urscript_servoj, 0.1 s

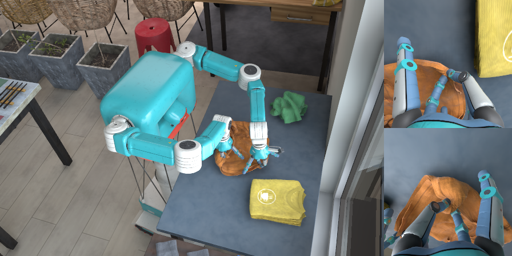R joints 98 24 -95 103 93 -68 -6, 353 0 62, 0 0 -100, -23 97 0, 0, tips 0 -2 124, 75 0 122, 0 10 128, -84 0 119. L joints 83 21 -75 71 -100 81 31, 520 23 56, 8 -2 -100, 81 -58 8, 0, tips 0 5 124, 85 0 118, 0 -8 124, -85 0 118. Torso joints 412. Base. Camera 839 -873 1369, -40 54 -74, 87 48 -12
servoj([1.7191, 0.4133, -1.6507, 1.8054, 1.6314, -1.1814, -0.1011]) # right
rq_move(255) # right
set_thumb([0.000, -0.002, 0.124]) # right
set_index([0.075, 0.000, 0.122]) # right
set_middle([0.000, 0.010, 0.128]) # right
set_ring([-0.084, 0.000, 0.119]) # right
servoj([1.4449, 0.3609, -1.3149, 1.2370, -1.7484, 1.4177, 0.5339]) # left
rq_move(255) # left
set_thumb([0.000, 0.005, 0.124]) # left
set_index([0.085, 0.000, 0.118]) # left
set_middle([0.000, -0.008, 0.124]) # left
set_ring([-0.085, 0.000, 0.118]) # left
set_torso([0.412])
set_base([0.000, 0.000, 0.0000])

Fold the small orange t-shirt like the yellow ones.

servoj([1.7215, 0.4117, -1.6485, 1.8055, 1.6343, -1.1834, -0.0952]) # right
set_thumb([0.000, 0.031, 0.093]) # right
set_middle([0.000, -0.041, 0.075]) # right
set_ring([-0.084, 0.000, 0.118]) # right
servoj([1.4456, 0.3690, -1.3128, 1.2488, -1.7499, 1.4163, 0.5379]) # left
set_thumb([0.000, -0.027, 0.095]) # left
set_index([0.086, 0.000, 0.117]) # left
set_middle([0.000, 0.034, 0.080]) # left
set_ring([-0.085, 0.000, 0.117]) # left
